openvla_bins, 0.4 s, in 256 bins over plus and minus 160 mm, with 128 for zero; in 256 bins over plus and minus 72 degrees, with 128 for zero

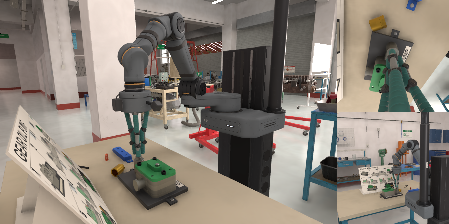R -98 130 663, 3 98 19, -9 -19 98, 12. Base. Camera 1139, -3 -98 -19

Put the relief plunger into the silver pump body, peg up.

128 131 129 128 128 128 6 128 128 128
